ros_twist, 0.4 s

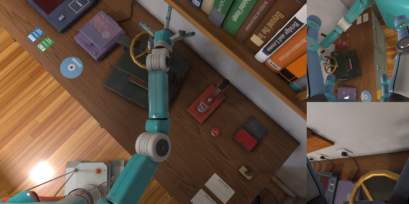R 765 -509 352, 89 -21 -39, -39 8 -92, 126, tips 0 -104 100, 104 0 100, 0 104 100, -104 0 100. L 326 47 716, -31 -78 -55, -95 30 10, 126, tips 0 73 123, 73 0 123, 0 -73 123, -73 0 123. Camera 240 -439 1285, 22 -1 -97, -2 -100 0

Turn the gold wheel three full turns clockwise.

right_twist: {linear: {x: -0.049, y: 0.019, z: -0.036}, angular: {x: 0.05, y: 0.15, z: 0.00}}
right_gripper: {position: 0.126}
right_thumb: {thumb_x: 0.000, thumb_y: 0.000, thumb_z: 0.000}
right_index: {index_x: 0.000, index_y: 0.000, index_z: 0.000}
right_middle: {middle_x: 0.000, middle_y: 0.000, middle_z: 0.000}
right_ring: {ring_x: 0.000, ring_y: 0.000, ring_z: 0.000}
left_twist: {linear: {x: 0.000, y: 0.000, z: 0.000}, angular: {x: 0.00, y: 0.00, z: 0.00}}
left_gripper: {position: 0.126}
left_thumb: {thumb_x: 0.000, thumb_y: 0.000, thumb_z: 0.000}
left_index: {index_x: 0.000, index_y: 0.000, index_z: 0.000}
left_middle: {middle_x: 0.000, middle_y: 0.000, middle_z: 0.000}
left_ring: {ring_x: 0.000, ring_y: 0.000, ring_z: 0.000}
